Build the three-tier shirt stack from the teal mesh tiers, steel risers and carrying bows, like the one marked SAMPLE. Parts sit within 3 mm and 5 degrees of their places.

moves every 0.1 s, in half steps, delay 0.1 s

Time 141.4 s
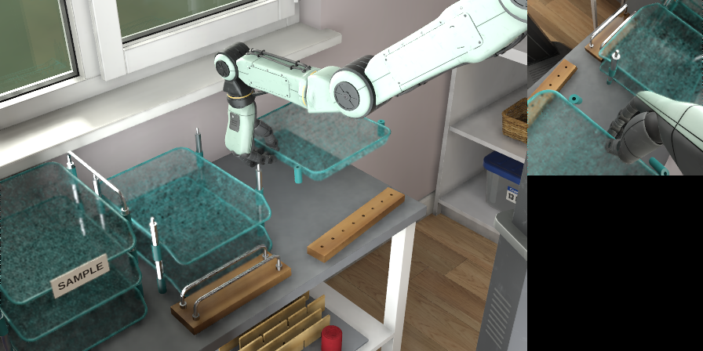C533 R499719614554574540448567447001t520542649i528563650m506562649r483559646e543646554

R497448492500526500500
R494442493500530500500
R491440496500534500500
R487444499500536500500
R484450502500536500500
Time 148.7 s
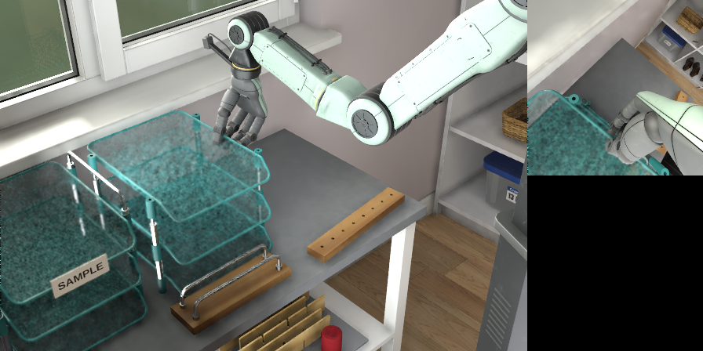C533 R472699597450575456551566555001t520543649i528563650m506562648r483559646e551656547

R500506500500500500500
R500506500501500498500
R500506500501500498500
R500506500503500499500
hold
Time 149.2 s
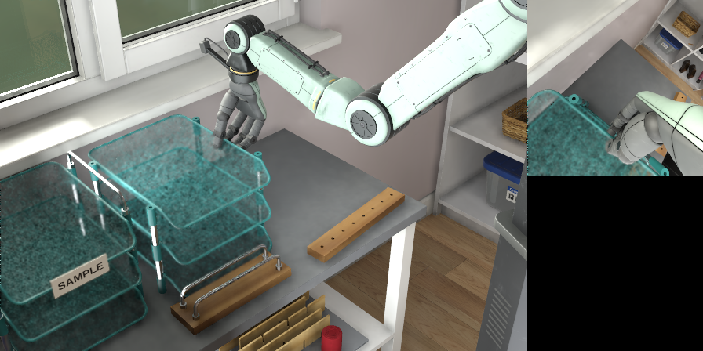C533 R472701597452577458553564556001t520543649i528563650m506562648r483559646e550656546

hold
hold
R501500498500500500500t500515495i498490496m500498499
Rt500506498i499496498m500499499r500499500
Rt500499500i501500500m500501500r500501500
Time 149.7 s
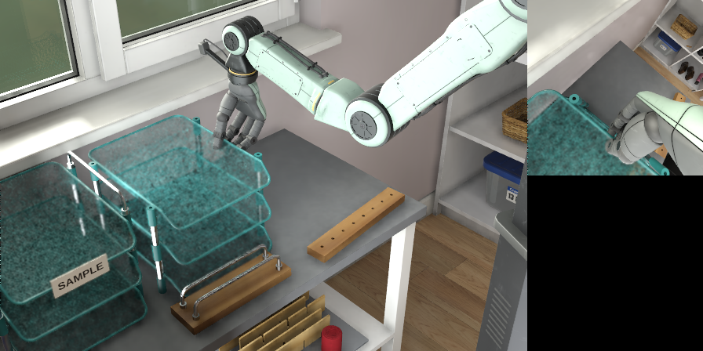C533 R472702597453578459553562557000t520543648i527563650m506562648r483559646e550657545

Ri501501500
Rm500501500
Rt500500499i500501500m500501500r500502500
Rt500498500i500502500m500503500r500503500
Rt500494500i500508500m500508501r500507500
Rt500491500i500514499m500512501r501509499
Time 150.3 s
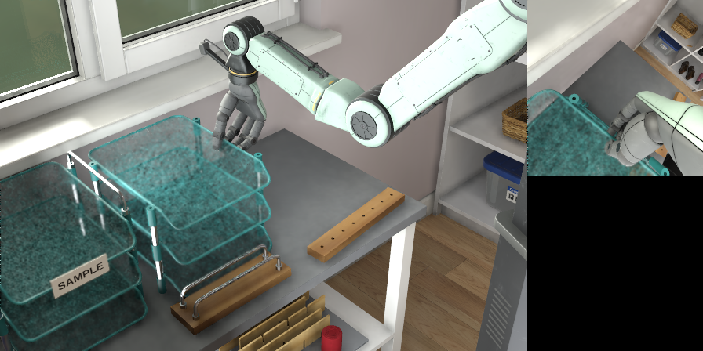C533 R472702597452578459553563557006t520540648i528565650m506564648r483561646e550657545

Rt500492500i499514500m500513501r500514500
Rt500496500i499508501r500510500
Rt499500500r500509500
Rt500502500r500505500
R500490500
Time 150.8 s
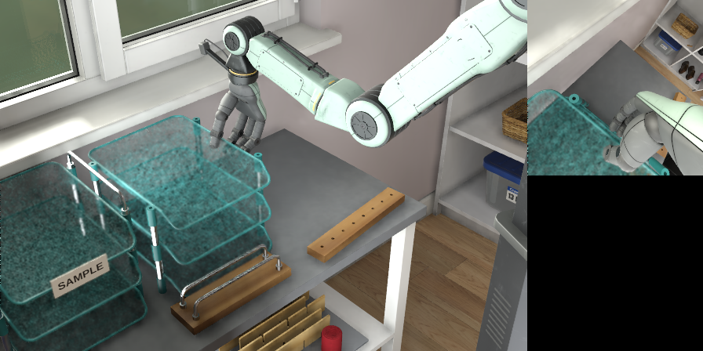C533 R472702597452578459553563557030t520531649i527580650m506579649r484577645e550657545

R500474500t500501500
R499454502
R500440500
R500444500
R500460500498500499500
